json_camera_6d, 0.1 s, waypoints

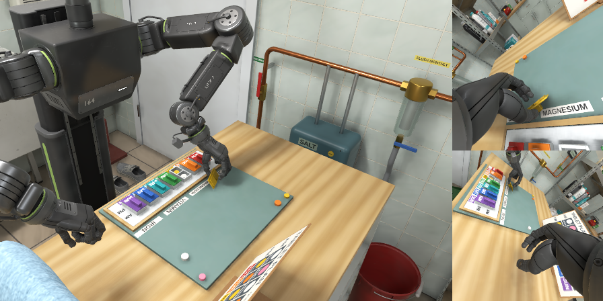R -285 177 724, -5 82 57, 92 -18 36, 23, tips 13 21 105, 20 57 106, 6 57 105, -8 33 55, -18 33 50. L -32 68 1066, -5 82 57, -97 -17 16, 23, tips 12 -21 105, 20 -57 106, 6 -57 106, -8 -34 55, -19 -34 49. Base. Camera 699, 5 -82 -57
{"right": {"position": [-0.285, 0.177, 0.724], "rotation": [-0.396, -0.538, 0.744, 0.917, -0.184, 0.355], "gripper": 0.023, "thumb": [0.013, 0.021, 0.105], "index": [0.020, 0.057, 0.106], "middle": [0.006, 0.057, 0.105], "ring": [-0.008, 0.033, 0.055], "little": [-0.018, 0.033, 0.050]}, "left": {"position": [-0.032, 0.068, 1.066], "rotation": [-0.233, 0.542, -0.807, -0.971, -0.175, 0.164], "gripper": 0.023, "thumb": [0.012, -0.021, 0.105], "index": [0.020, -0.057, 0.106], "middle": [0.006, -0.057, 0.106], "ring": [-0.008, -0.034, 0.055], "little": [-0.019, -0.034, 0.049]}, "base": [0.000, 0.000, 0.000]}

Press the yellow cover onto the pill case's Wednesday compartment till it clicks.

{"right": {"position": [-0.285, 0.177, 0.724], "rotation": [-0.404, -0.538, 0.739, 0.913, -0.189, 0.362], "gripper": 0.025, "thumb": [0.013, 0.021, 0.105], "index": [0.020, 0.057, 0.105], "middle": [0.006, 0.057, 0.105], "ring": [-0.008, 0.033, 0.055], "little": [-0.018, 0.033, 0.050]}, "left": {"position": [-0.026, 0.065, 1.063], "rotation": [-0.234, 0.542, -0.807, -0.971, -0.174, 0.164], "gripper": 0.023, "thumb": [0.013, -0.022, 0.105], "index": [0.020, -0.057, 0.106], "middle": [0.006, -0.056, 0.105], "ring": [-0.009, -0.034, 0.055], "little": [-0.018, -0.033, 0.048]}, "base": [0.000, 0.000, 0.000]}
